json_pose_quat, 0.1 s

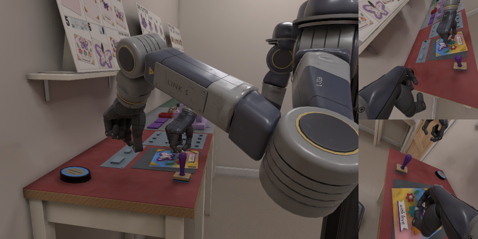R 410 -61 843, 0 0 -100, 56 83 0, 2, tips 18 34 107, 19 56 108, 7 45 62, -10 42 56, -22 42 51. L 467 234 948, 0 0 -100, -65 76 0, 12, tips 18 -28 107, 17 -67 108, 6 -43 74, -10 -40 66, -22 -39 59. Base. Camera 255 761 1144, 19 -96 -22, -98 -20 1
{"right": {"position": [0.410, -0.061, 0.843], "rotation": [0.001, -0.290, -0.957, -0.002], "gripper": 0.002, "thumb": [0.018, 0.034, 0.107], "index": [0.019, 0.056, 0.108], "middle": [0.007, 0.045, 0.062], "ring": [-0.010, 0.042, 0.056], "little": [-0.022, 0.042, 0.051]}, "left": {"position": [0.467, 0.234, 0.948], "rotation": [0.001, 0.345, -0.939, 0.001], "gripper": 0.012, "thumb": [0.018, -0.028, 0.107], "index": [0.017, -0.067, 0.108], "middle": [0.006, -0.043, 0.074], "ring": [-0.010, -0.040, 0.066], "little": [-0.022, -0.039, 0.059]}, "base": [0.000, 0.000, 0.000]}

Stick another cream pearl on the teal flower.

{"right": {"position": [0.410, -0.062, 0.838], "gripper": 0.000, "thumb": [0.018, 0.037, 0.105], "index": [0.020, 0.050, 0.105], "middle": [0.007, 0.044, 0.063], "ring": [-0.011, 0.042, 0.056], "little": [-0.021, 0.041, 0.052]}}
